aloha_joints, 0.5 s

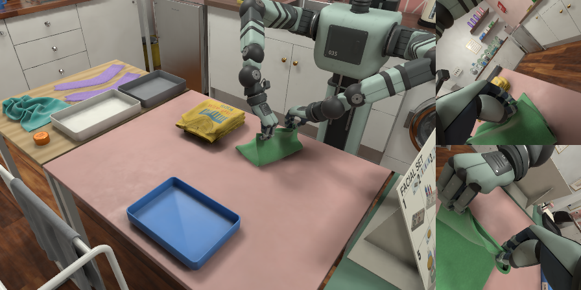R joints 111 16 49 74 25 -34 -90, 570 -47 905, -3 -9 -100, 22 97 -9, 3, tips 14 28 106, 18 43 106, 4 44 107, -11 38 102. L joints 105 28 54 98 9 -32 -104, 439 -13 888, -6 -25 -97, 20 95 -26, 0, tips 14 -37 103, 17 -50 105, 3 -47 105, -10 -43 102. Torso joints 701. Base. Camera 1379 400 1534, -63 -51 -59, -63 78 0
[1.831, 0.486, 0.937, 1.711, 0.156, -0.559, -1.819, 0.00, 0.014, -0.037, 0.103, 0.017, -0.050, 0.105, 0.003, -0.047, 0.105, -0.010, -0.043, 0.102, 1.940, 0.286, 0.863, 1.295, 0.435, -0.598, -1.567, 0.03, 0.014, 0.028, 0.106, 0.018, 0.043, 0.106, 0.004, 0.044, 0.107, -0.011, 0.038, 0.102, 0.701, 0.000, 0.000, 0.000]

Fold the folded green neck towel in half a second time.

[1.826, 0.559, 0.908, 1.695, 0.125, -0.635, -1.864, 0.00, 0.014, -0.047, 0.098, 0.017, -0.040, 0.101, 0.003, -0.044, 0.103, -0.010, -0.043, 0.102, 1.925, 0.164, 0.866, 1.188, 0.462, -0.620, -1.509, 0.00, 0.014, 0.053, 0.097, 0.016, 0.031, 0.102, 0.004, 0.036, 0.103, -0.011, 0.038, 0.102, 0.701, 0.000, 0.000, 0.000]
